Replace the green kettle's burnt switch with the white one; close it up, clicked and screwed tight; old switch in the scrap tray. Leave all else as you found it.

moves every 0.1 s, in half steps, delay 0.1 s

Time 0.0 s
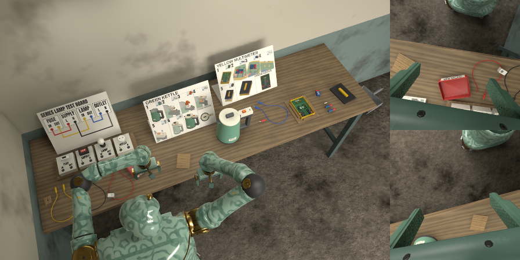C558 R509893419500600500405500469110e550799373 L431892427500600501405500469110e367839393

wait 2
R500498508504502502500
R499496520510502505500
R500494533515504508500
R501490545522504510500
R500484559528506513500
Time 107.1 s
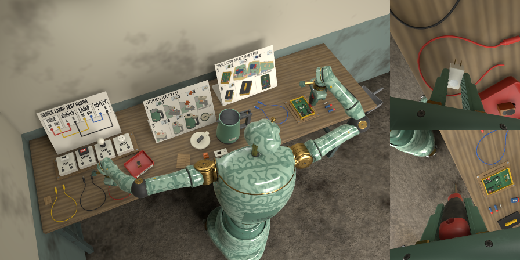C558 R647862516500600500486500599032e689842468 L374947439500600500516500599021e428868398

L567472607501540499500
L572472603500540500500
L577470597500538500500
L583470592501538499500
L586470586500540497500
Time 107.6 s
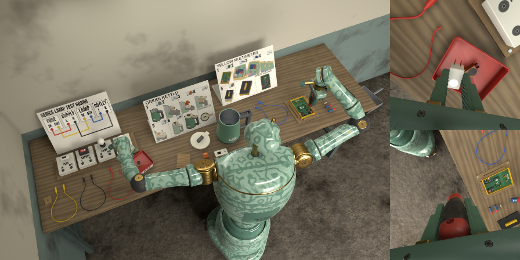C558 R647862516500600500486500599032e689842468 L395939470499600500554501584021e427870406

L589468584500540497500
L594468580501540499500
L598468573500538500500
L605468562499538499500
L611466553500540497500e500504554
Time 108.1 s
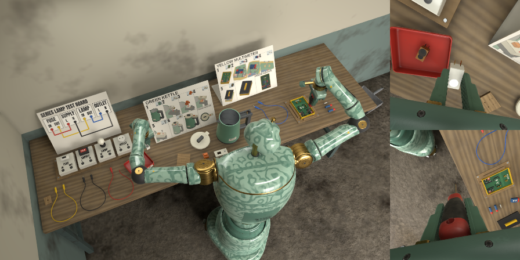C558 R647862516500600500486500599032e689842468 L420930492499600500581501558021e425874418

L612466549501540499500
L614466545500538500500
L617468534499538499500
L618468523499540499500
L621468514499540499500
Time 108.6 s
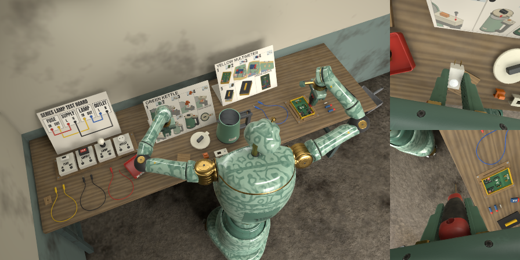C558 R647862516500600500486500599032e689842468 L448922503499600500596501528021e427876435

L623468510500538497500
L623468507500538497500
L622468500499540499500
L624470490499540499500e539476578
L623472483500538500500
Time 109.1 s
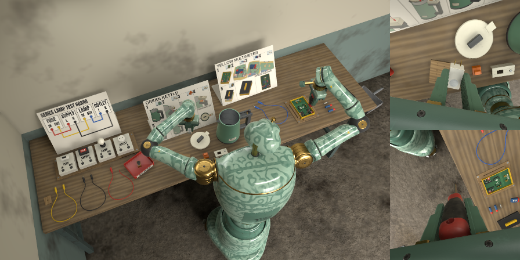C558 R647862516500600500486500599032e689842468 L485913506499600500599501486021e433874455

L623472478500538500500
L621472476500540497500
L621472479500540497500
L619472489499538499500
L620474507499538499500
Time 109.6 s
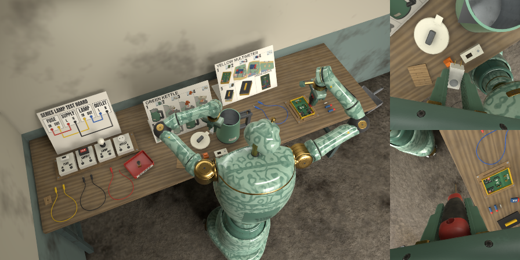C558 R647862516500600500486500599032e689842468 L519905501499600501587501451021e449866477

L616476527500538497500
L615478544500540497500
L613482556500540497500
L601490570500538497500
L586496586502538496500
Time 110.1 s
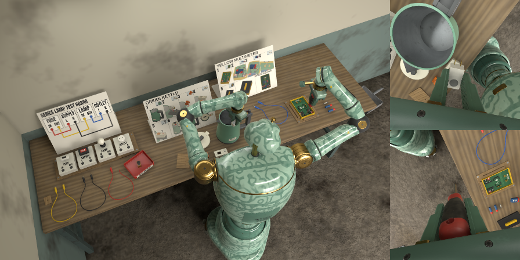C558 R647862516500600500486500599032e689842468 L550899512499600499563500422021e479862494

L563504599502538496500e594544517
L540514601503536497500e582540510
L522520580503526497500e558526504
L509518551504516499500e534516502
L500510527503508500500
